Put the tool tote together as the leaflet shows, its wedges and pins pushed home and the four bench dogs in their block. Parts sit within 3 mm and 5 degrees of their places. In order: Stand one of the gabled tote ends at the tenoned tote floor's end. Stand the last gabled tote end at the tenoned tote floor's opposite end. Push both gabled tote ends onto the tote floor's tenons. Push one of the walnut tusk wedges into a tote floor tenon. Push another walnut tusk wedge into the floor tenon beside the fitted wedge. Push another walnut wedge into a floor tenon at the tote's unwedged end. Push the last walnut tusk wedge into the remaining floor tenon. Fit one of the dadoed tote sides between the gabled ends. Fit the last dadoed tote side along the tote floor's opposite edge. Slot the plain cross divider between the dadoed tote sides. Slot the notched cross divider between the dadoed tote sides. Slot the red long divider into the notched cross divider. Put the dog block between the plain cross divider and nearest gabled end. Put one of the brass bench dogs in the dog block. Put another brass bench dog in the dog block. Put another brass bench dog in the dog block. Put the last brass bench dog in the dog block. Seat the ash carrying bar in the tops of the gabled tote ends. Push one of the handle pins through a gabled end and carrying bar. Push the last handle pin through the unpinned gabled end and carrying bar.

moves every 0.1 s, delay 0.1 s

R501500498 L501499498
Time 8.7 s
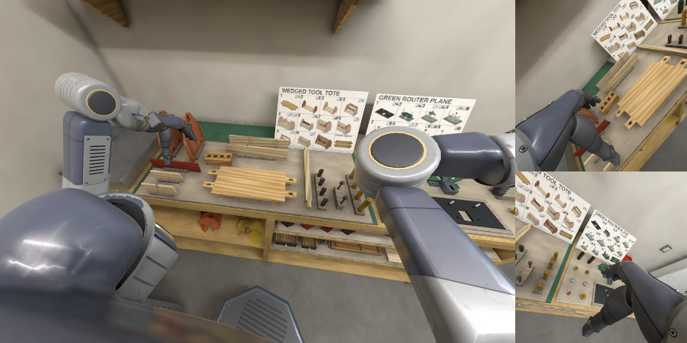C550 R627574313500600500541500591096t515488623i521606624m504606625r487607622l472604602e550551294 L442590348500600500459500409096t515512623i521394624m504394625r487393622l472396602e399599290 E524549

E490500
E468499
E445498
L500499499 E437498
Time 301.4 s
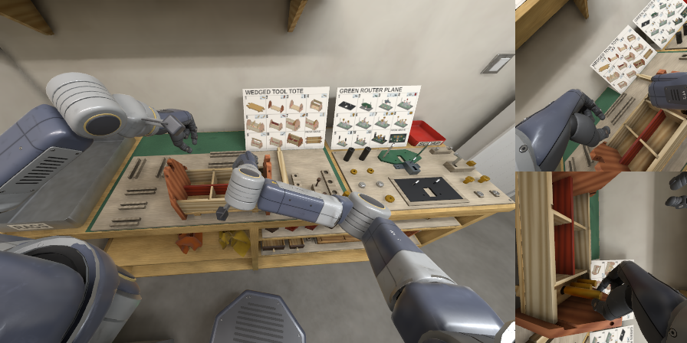C549 R499612344549574546436496576007t516531624i516559625m507545563r489543556l478542551e564599299 L454580342505598517473517405005t515468624i516438626m506457574r490459566l479461560e380563275 E509549

R501502497
R501502497
R501501498
R501503498
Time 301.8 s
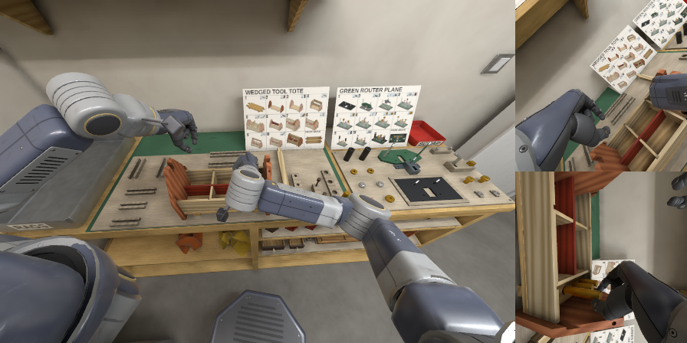C549 R499613343549574546436496577007t516531624i516559625m507545563r489543556l478542551e564600298 L454580342505598517473517405005t515468624i516438626m506457574r490459566l479461560e380563275 E509549

R501506498
hold
hold
hold
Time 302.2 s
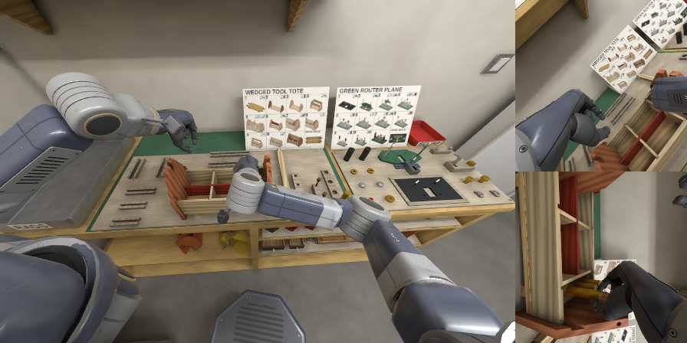C549 R499615343549574546436495577007t516531624i516559625m507545563r489543556l478542551e565601298 L454580342505598517473517405005t515468624i516438626m506457574r490459566l479461560e380563275 E509549

R500505499
R500512500499500500500
R501514501498500500500
R501512501498500500500
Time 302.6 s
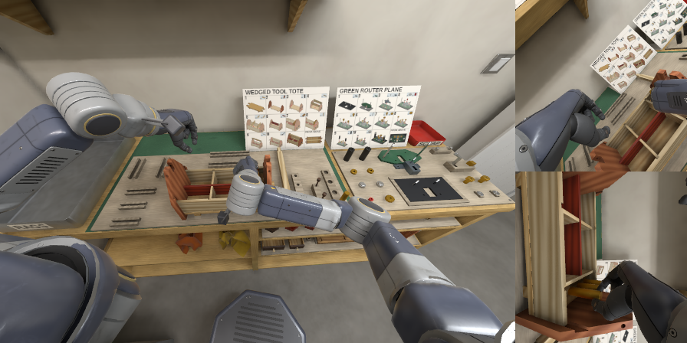C549 R499617343549574545436496577007t516531624i516559625m507545563r489543556l478542551e565602297 L454579342505598517473517405005t515468624i516438626m506457574r490459566l479461560e380563275 E509549

R501507499
R501502498
hold
Rt499514496r500501500
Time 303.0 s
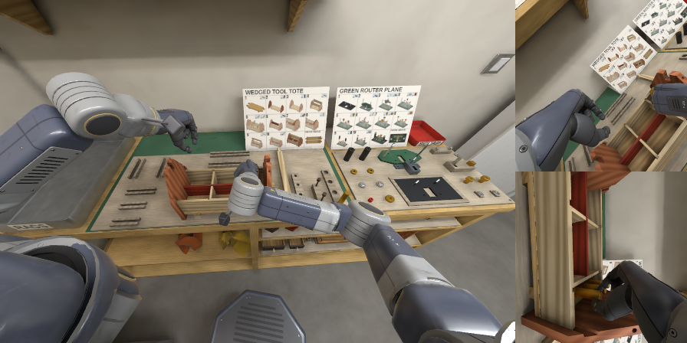C549 R499621344549575544436498577007t516531624i516559625m507545563r489543556l478542551e565604296 L454580342505598517473517405005t515468624i516438626m506457574r490459566l479461560e380563275 E509549

R501500499t500511497i502491497
Rt500504499i501497499r500500499
Rt501499500i500501500r500499500
Rt500497500i499502500
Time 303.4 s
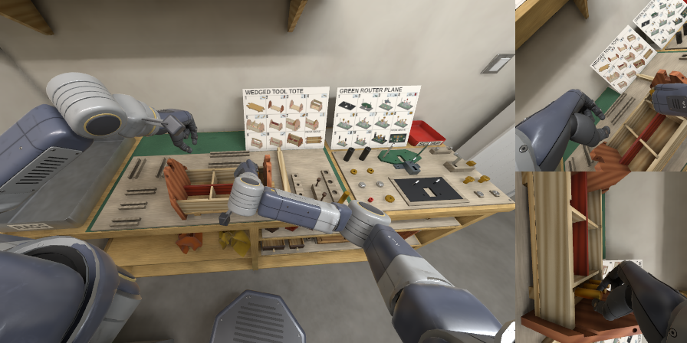C549 R499621344549575544436498577007t515531624i516560625m507545563r490543556l478542551e565604296 L454580342505598517473517405005t515468624i516438626m506457574r490459566l479461560e380563275 E509549

Rt500496500i499503500
hold
R501499499i500504500m500500502r500500501l500499501
Ri500504500m500501504r500498503l500500503
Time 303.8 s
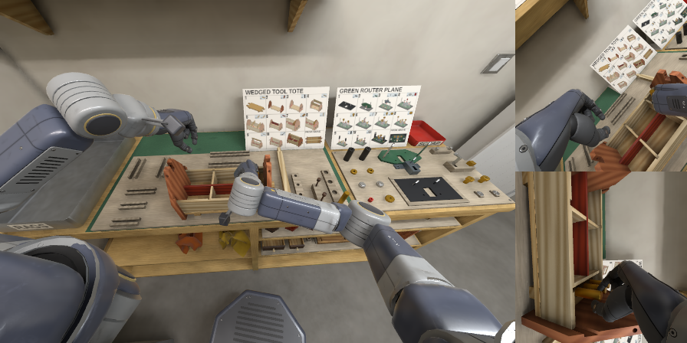C549 R499621344549575544436498577013t515527624i515563625m507545563r490542556l478542551e565604296 L454580342505598517473517405005t515468624i516438626m506457574r490459566l479461560e380563275 E509549

R501497499m499499505r500499506l500499504
R501487499m499498507r500499504l501498506
R500475500t500497500i500504500r500500503l501498504e496487509
R499468509m500501503r500500502l501500502e495481513
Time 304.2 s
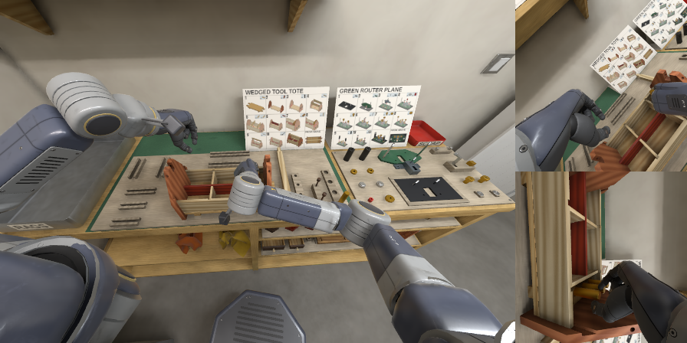C549 R499619344549575544436498577014t515526624i515567625m506544568r490541561l478541556e565603296 L454579342505598517473517405005t515468624i516438626m506457574r490459566l479461560e380563275 E509549

R498466520m500500502r500500502l500500502e493479513
R498468531501500500500m500500502r500500502e492478512
R497471540502500501500m500500502r500500502e492478511
R497472544m500500502r500500502l501499501e491476511
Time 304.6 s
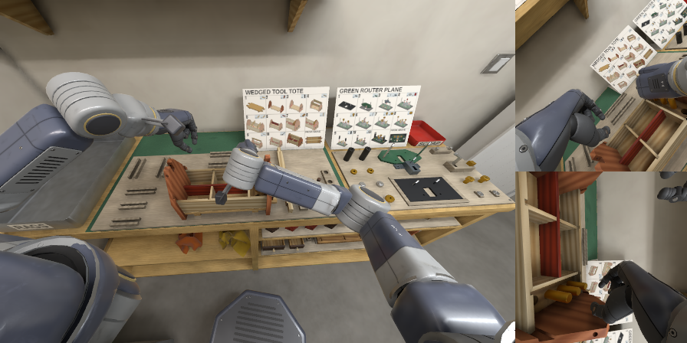C549 R498605353549575544436497577019t515524624i515570625m506544572r490541564l478540559e562594302 L454579342505598517473517405005t515468624i516438626m506457574r490459566l479461560e380563275 E509549

R499473542502501501500e489476510
R510479533502503500500
R523488522502506500500r500500501
R538496511501510501500
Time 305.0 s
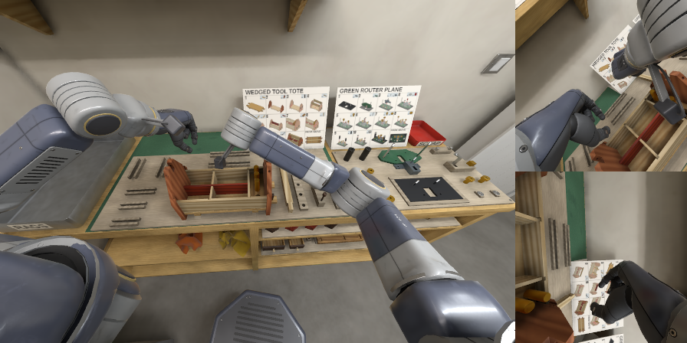C549 R498594370550574544438496578019t515523624i515571625m506544574r490540565l479539560e558584306 L454579342505598517473517405005t515468624i516438626m506457574r490459566l479461560e380563274 E509549

R549501504501513501500
R553503501501513500500
R553504500500514500500e527505493
R552506499500514500500e525504493
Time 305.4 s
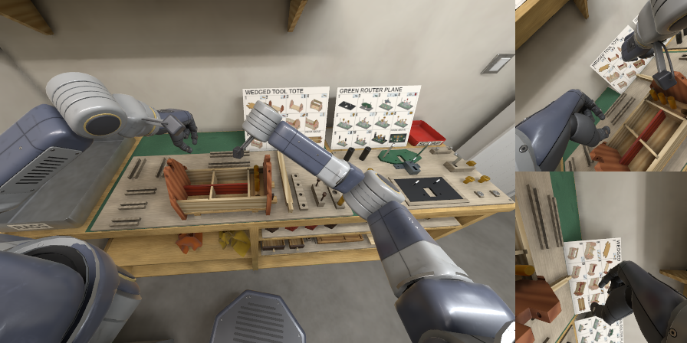C549 R517594374557574536452494588019t515523624i515571625m506544574r490540566l479539560e567586304 L454579342505598517473517405005t515468624i516438626m506457574r490459566l479461560e380563275 E509549

R551508495500514499500e524508490
R549513487500513499500e523513487
R545517480500512500500e524516484
R540521474500512500500
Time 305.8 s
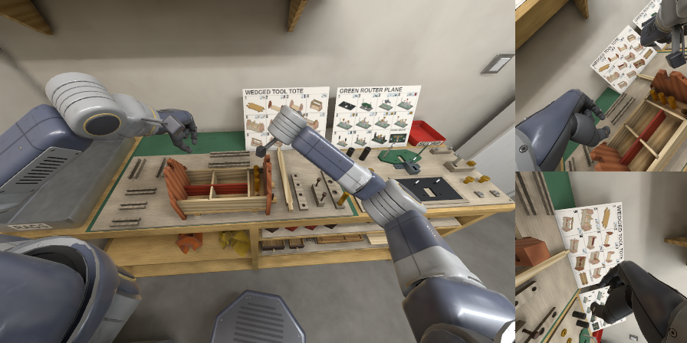C549 R540598371563574523471494596019t515523624i515571625m506544574r490540566l479539560e579590299 L454580342505598517473517405005t515468624i516438626m506457574r490459566l479461560e380563274 E509549

R537523470500511500500
R535525469499510500500
R535525469499510500500
R535524469500510499500
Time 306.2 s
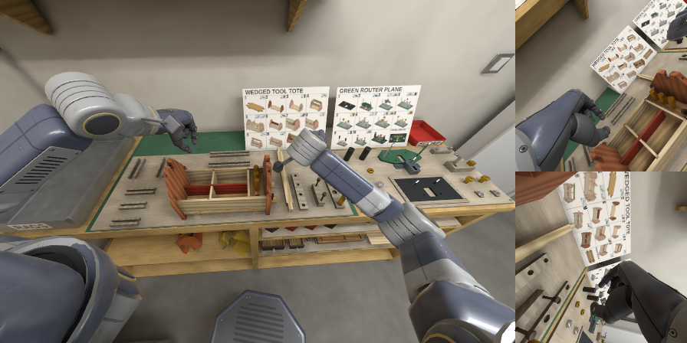C549 R557608359565575513487494599019t515523624i515571625m506544574r490540566l479539560e588600289 L454579342505598517473517405005t515468624i516438626m506457574r490459566l479461560e379563274 E509549

R535524469500510499500e518518469
R534524470499510500500e516516468
R532522472499510500500e513516468
R525518478500508500500e509513474
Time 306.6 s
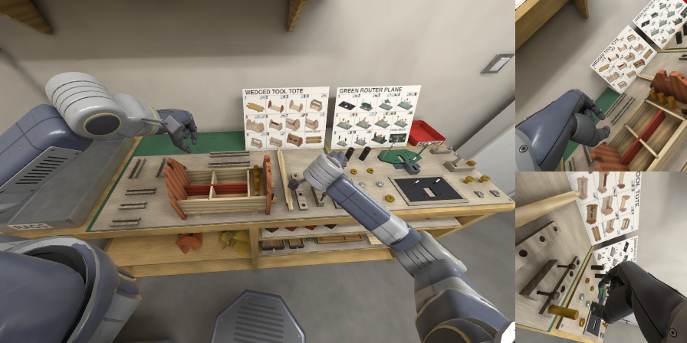C549 R572619346567574503502494600019t515523624i515571625m506544574r490540566l479539560e596609275 L454579342505598517473517405005t515468624i516438626m506457574r490459566l479461560e379563275 E509549

R517512484500505500500
R509505492
R503502497
hold
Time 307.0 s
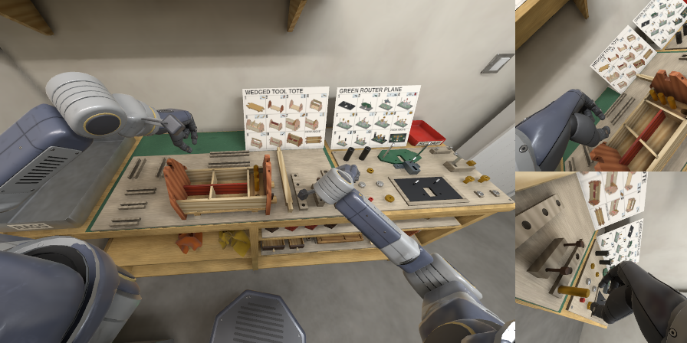C549 R580625339567574497510494599019t515523624i515571625m506544574r490540566l479539560e599613266 L454579342505598517473517405005t515468624i516438626m506457574r490459566l479461560e379563275 E509549

hold
R500507499
R500515499
R500517500
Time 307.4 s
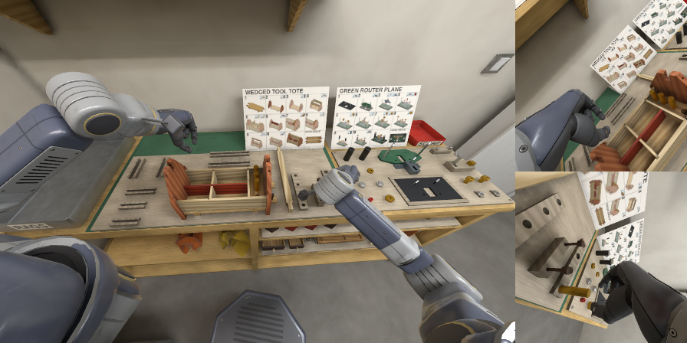C549 R580626338567574497510495599019t515523624i515571625m506544574r490540566l479539560e599614265 L454579342505598517473517405005t515468624i516438626m506457574r490459566l479461560e379563275 E509549

R500514500
R501508499
hold
hold
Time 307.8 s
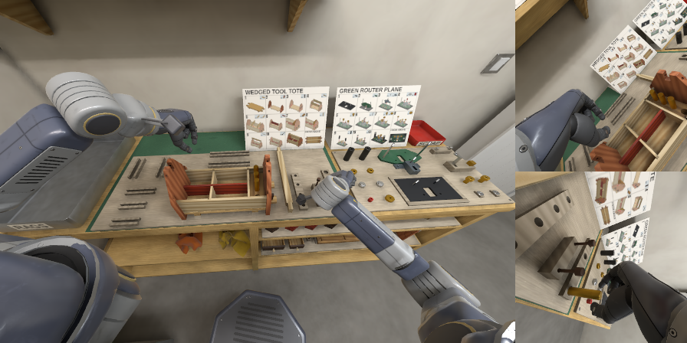C549 R580632339567574497510495599019t515523624i515571625m506544574r490540566l479539560e598616263 L454579342505598517473517405005t515468624i516438626m506457574r490459566l479461560e379563275 E509549

Rt500503501i500496500
Ri500495500
Rt500504500
Rt500506500i500495500
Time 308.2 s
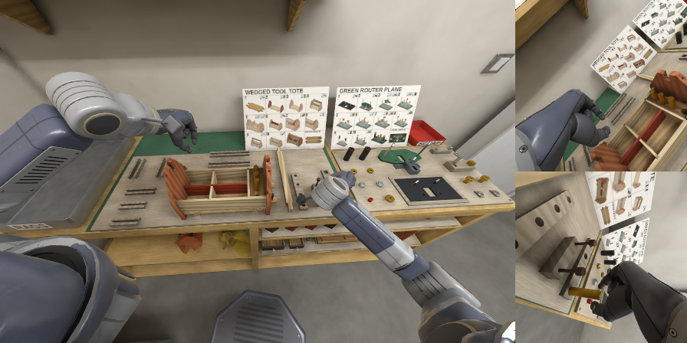C549 R580632339567574497510495599015t515526625i516567626m506544574r490540566l479539560e598616263 L454579342505598517473517405005t515468624i516438626m506457574r490459566l479461560e379563275 E509549

Ri500495500
Rt500505500i500495500
Rt500505500i500494500
Rt500501500i500498500
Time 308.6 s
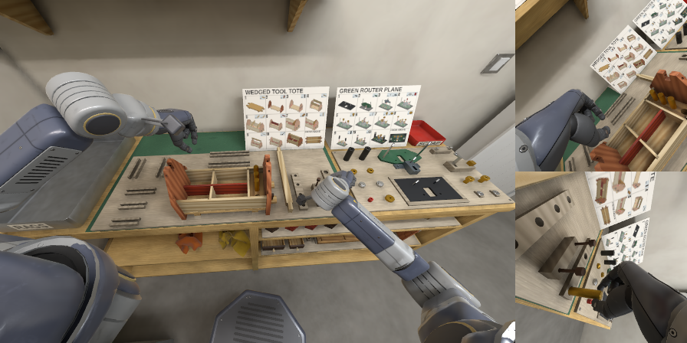C549 R580632339567574497510495599008t515531625i516562626m506544574r490540566l479539560e598616263 L454579342505598517473517405005t515468624i516438626m506457574r490459566l479461560e379563275 E509549

Rt500506498i501494498m500500499r500500499l500500499
Rt501511496i502489496m500500497r500500497l500500497
Rt501515495i502486495l501500497
Rm500500497r500500497
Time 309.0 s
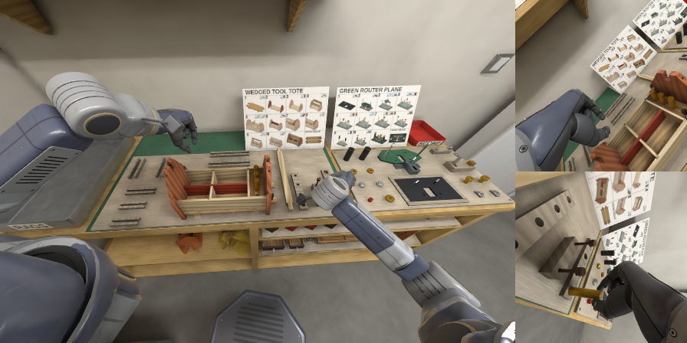C549 R580632339567574497510495599006t515532624i516561625m506544572r490540564l479539558e598616263 L454579342505598517473517405005t515468624i516438626m506457574r490459566l479461560e379563275 E509549

Rt501515495i502486495m500500497r500500497l501501497
Rm500500497
Rm500500497r500500497
Rt501514496m500500497r500501497l500500498
hold
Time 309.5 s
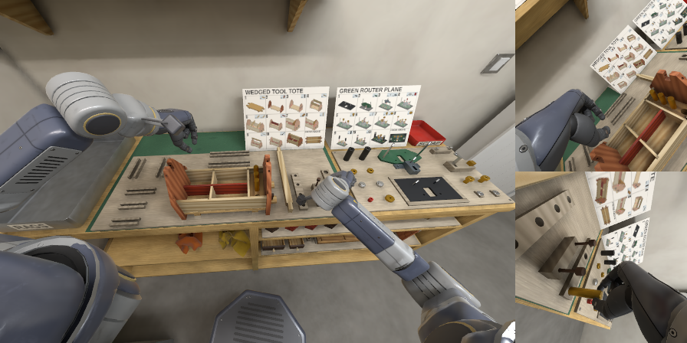C549 R580633339567574497510495599005t515532624i515561625m506544568r490540560l479540555e598616263 L454579342505598517473517405005t515468624i516438626m506457574r490459566l479461560e379563275 E509549

R500492499m500500497r500501497l500500498
R500480499
R499467500m500500497r500501498l500501498
R498455500e504480525
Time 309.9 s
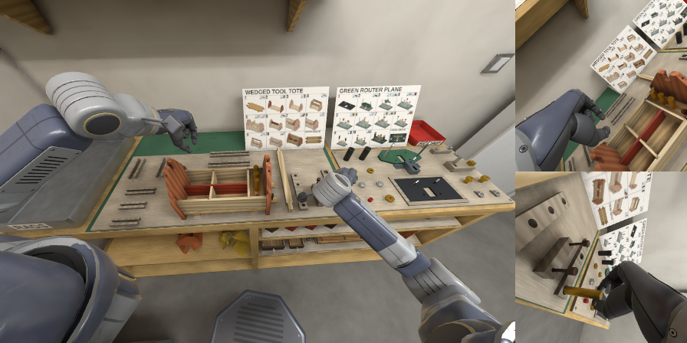C549 R580627339567574497510495599005t515532624i516560625m507544565r490541557l479540552e598615264 L454579342505598517473517405005t515468624i516438626m506457574r490459566l479461560e379563275 E509549

R491455506500498500500
R479464515500494499500m500501499r499501499l500501499
R469474523500491499500
R463478527500489500500
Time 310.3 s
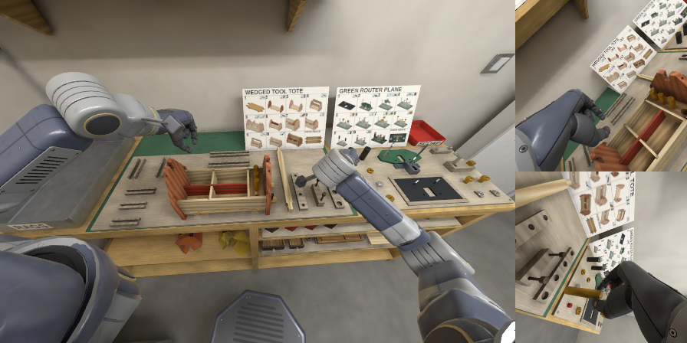C549 R573610344567574501504495600006t515532624i516560625m507545563r490542556l478541551e597606277 L454579342505598517473517405005t515468624i516438626m506457574r490459566l479461560e379563275 E509549

R461480529500488500500e482480530
R461481530500488500500e481479528
R462481530501488500500e480480526
R461480529501487501500e479481523
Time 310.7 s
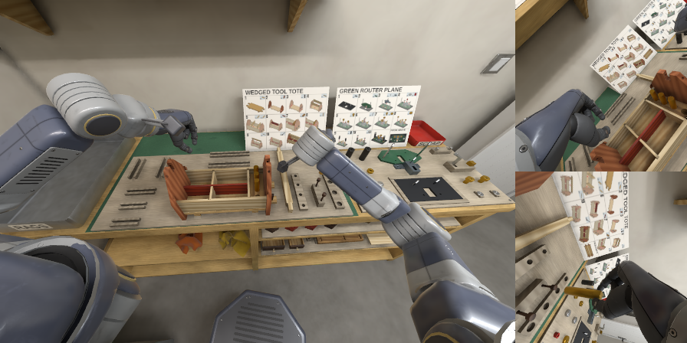C549 R556602358566574512487496599006t515532624i516560625m507545563r490543556l478542551e589598290 L454580342505598517473517405005t515468624i516438626m506457574r490459566l479461560e379563274 E509549

R460480528501487501500e477481521
R460481528501487500500e476481519
R457484523501487500500e475484516
R453487515501487500500e474487513
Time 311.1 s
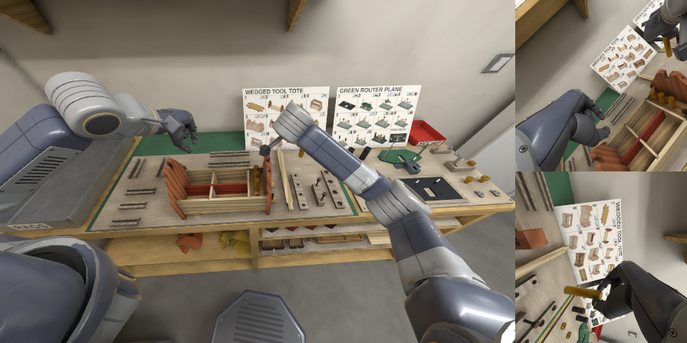C549 R538594371562574525468495595006t516532624i516560625m507545563r490543556l478542551e579589300 L454579342505598517473517405005t515468624i516438626m506457574r490459566l479461560e380563274 E509549

R450491506501486500500e475490510
R448495498500486501500e477494507
R448497494500486501500e475496506
R448497493501487500500e474496505
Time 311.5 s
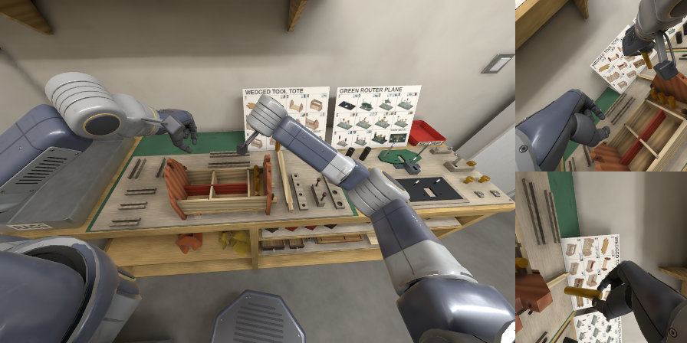C549 R515591374556574537449495586006t516532624i516560625m507545563r490543556l478542551e567584305 L454579342505598517473517405005t515468624i516438626m506457574r490459566l479461560e380563274 E509549

R456498488501489500500e479497503
R469499478500491501500
R485500466500495501500
R498501453500498500500
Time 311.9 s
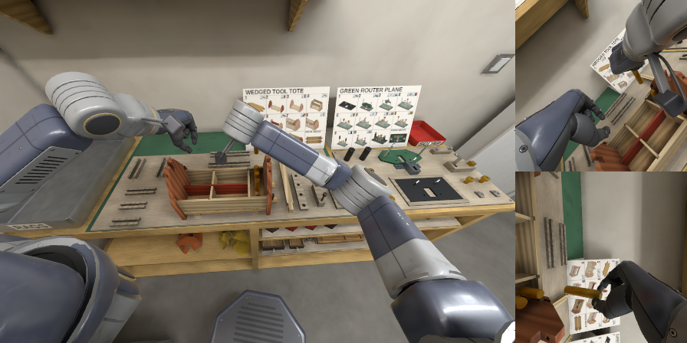C549 R498591367549574545437495577006t516532624i516560625m507545563r490543556l478542551e559583306 L454579342505598517473517405005t515468624i516438626m506457574r490459566l479461560e380563274 E509549

R505501446
R506502444e504509497
R505505450e501507497
R505510460499501500500e500510496
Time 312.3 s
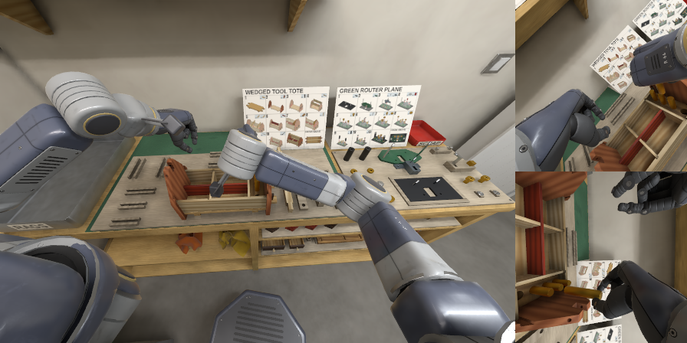C549 R498592345548574547435494576006t516532624i516560625m507545563r490543556l478542550e560588305 L454579342505598517473517405005t515468624i516438626m506457574r490459566l479461560e380563275 E509549

R504521474e502515493
R503536488e508521490
R502540496
R501532498
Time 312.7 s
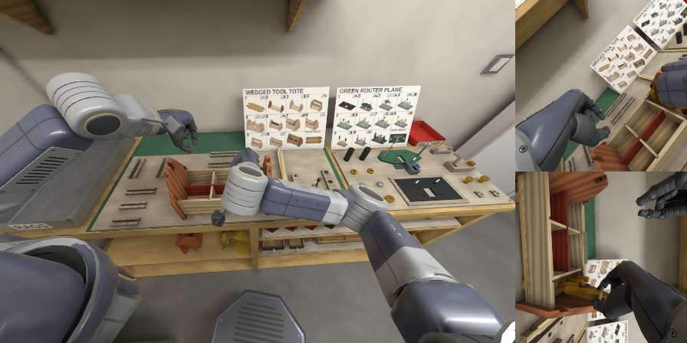C549 R499604336549574546436495577006t516532624i516560625m507545563r490543556l478542550e562595301 L454580342505598517473517405005t515468624i516438626m506457574r490459566l479461560e380563275 E509549

R501519498
R500507498
R501501499
R501499499
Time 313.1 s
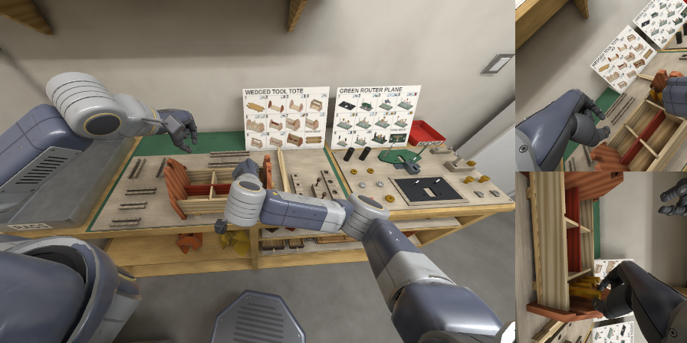C549 R499611335549574546436495577006t516532624i516560625m507545563r490543556l478542550e564600298 L454579342505598517473517405005t515468624i516438626m506457574r490459566l479461560e380563275 E509549

hold
R501491499
R501477499
R501475498
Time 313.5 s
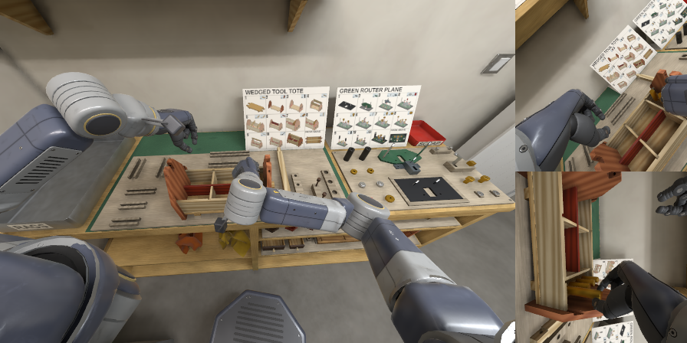C549 R499609336549575545436495577006t516532624i516560625m507545563r490543556l478542550e564599299 L454579342505598517473517405005t515468624i516438626m506457574r490459566l479461560e380563275 E509549

R501486498
hold
hold
hold
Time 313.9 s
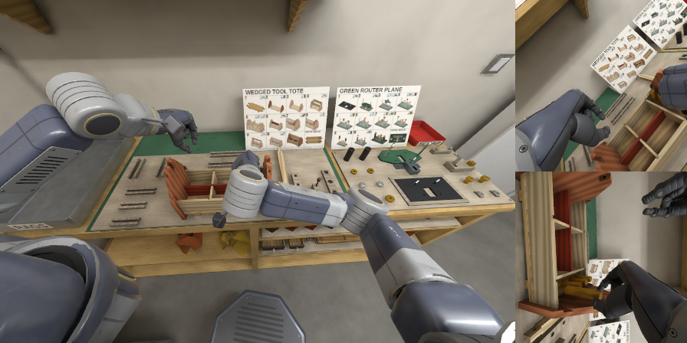C549 R500604336549575545436495577006t516532624i516560625m507545563r490543556l478542550e562596300 L454579342505598517473517405005t515468624i516438626m506457574r490459566l479461560e380563275 E509549

R501514498
R501527497e508512492
R501522497
R501510498
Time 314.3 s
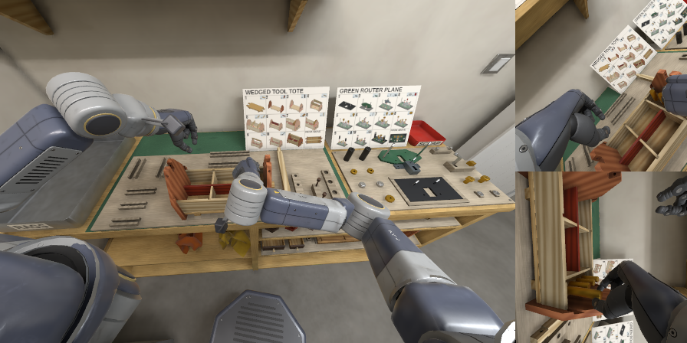C549 R500611335549574545436495577006t516532624i516560625m507545563r490543556l478542550e564599299 L454579342505598517473517405005t515468624i516438626m506457574r490459566l479461560e380563275 E509549

R501506499
R500507499
hold
R501500498
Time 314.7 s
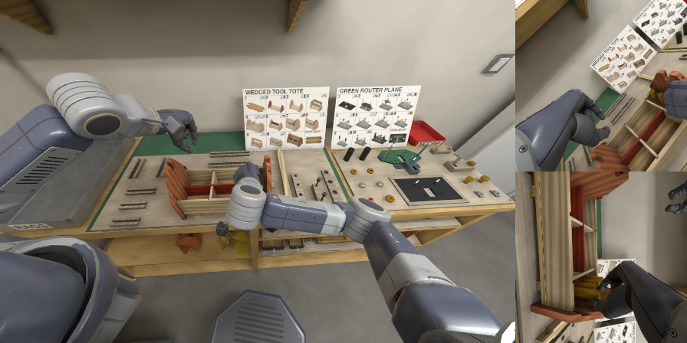C549 R499615335549574545436495577006t516532624i516560625m507545563r490543556l478542550e565601297 L454580342505598517473517405005t515468624i516438626m506457574r490459566l479461560e380563275 E509549

hold
Rt499515495
R501500499
R501505500499500500500
R501511500498500500500
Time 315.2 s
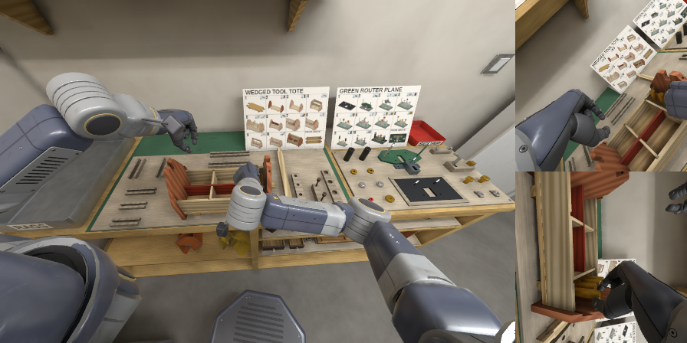C549 R500615335549574546436495577006t515532624i516560625m507545563r489543556l478542550e565602297 L454580342505598517473517405005t515468624i516438626m506457574r490459566l479461560e380563275 E509549

R501514500498500501500
R501513500
R501507500499500500500
R501501499
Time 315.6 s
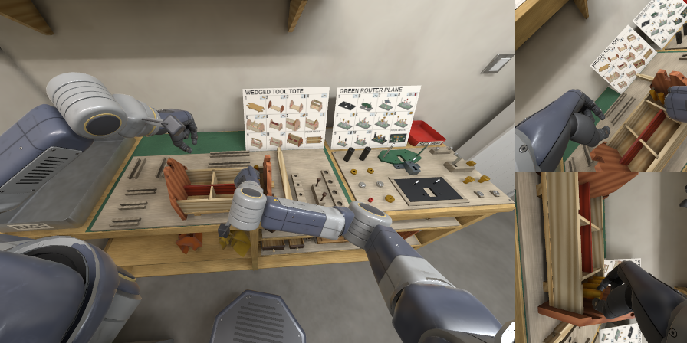C549 R500621336548576543436497577006t515532624i516561625m507545563r489543556l478542550e566604295 L454580342505598517473517405005t515468624i516438626m506457574r490459566l479461560e380563275 E509549

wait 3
Rt501514496
R501500499t500507498i501493498
Rt499500500i500499500
Rt500499500i500502500
Rt500498500i500503500
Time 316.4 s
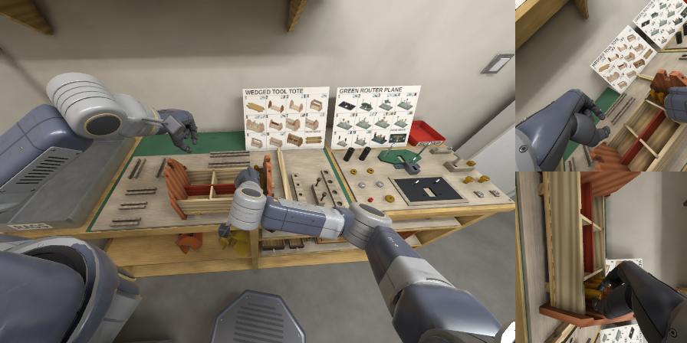C549 R500621336548576543436497577008t514531624i515561626m507545563r489543556l478542550e566605295 L454580342505598517473517405005t515468624i516438626m506457574r490459566l479461560e380563275 E509549

Rt500497500i500504500
Rt500496500
hold
hold
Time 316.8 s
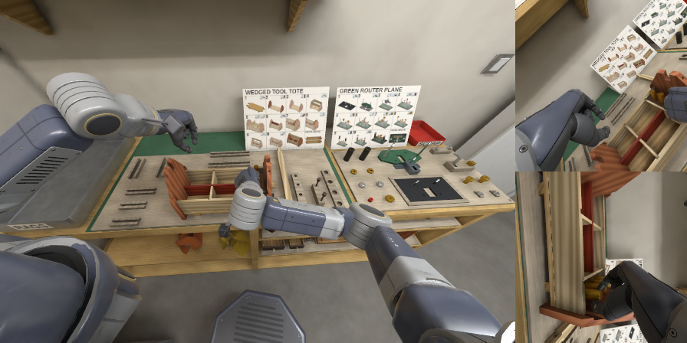C549 R500621336549576543436497577013t514527624i515565626m507545563r490543556l478542550e566605295 L454580342505598517473517405005t515468624i516438626m506457574r490459566l479461560e380563275 E509549

hold
hold
R501493499 L495499498
R501482499i500501500 L484499497499500500500
R500473503500500501500 L470499495
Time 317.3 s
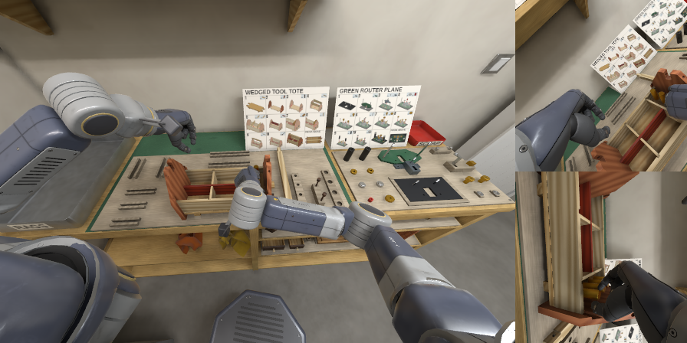C549 R500619336549576543436497577014t514526624i515565626m507545563r490543556l478542550e566604295 L452579342505598517473517405005t515468624i516438626m506457574r490459566l479461560e379564274 E509549

R500469511499502503500m500499502r500499502l500499501e496483512 L458499494498500501500e493514467
R501470523497505506500i500501500m500499506r500499504l500499503 L452499494498500501500e494513465
R502474537496507509500l501498506 L451499494498500501500e497514469
R502477545495508511500t501500500r500499506 L451499494497500501500e498512472
